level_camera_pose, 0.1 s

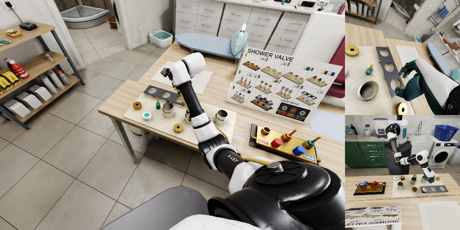R 34 493 569, 0 100 0, -30 0 95, 35, tips 15 22 124, 24 73 125, 6 72 125, -10 40 66, -21 39 60. Base. Camera 630, 1 78 63, 100 -2 0
R509623392500600500470500595035t500500500i500500500m500500500r500500500l500500500 B500500500

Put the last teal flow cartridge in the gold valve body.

R507623392500600500470500595035t499500500r500500499
